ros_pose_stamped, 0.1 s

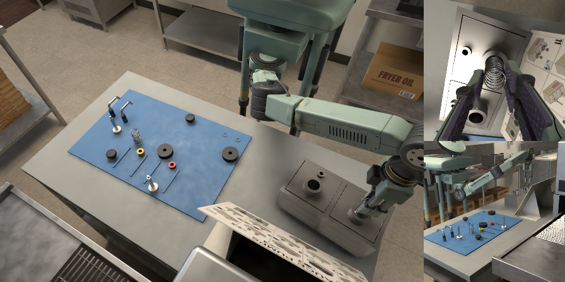R 606 439 1106, 0 0 -100, 99 17 0, 29. Base. Camera 1031 275 1774, -49 -33 -81, -50 86 -5
pose: {position: {x: 0.6061, y: 0.4394, z: 1.1062}, orientation: {x: 0.645, y: 0.764, z: 0.001, w: 0.000}}
gripper: {position: 0.0289}
base: {forward: 0.0000, left: 0.0000, turn_left: 0.000}

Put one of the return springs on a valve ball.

pose: {position: {x: 0.6061, y: 0.4394, z: 1.0952}, orientation: {x: 0.645, y: 0.764, z: 0.001, w: 0.001}}
gripper: {position: 0.0214}
base: {forward: 0.0000, left: 0.0001, turn_left: 0.000}
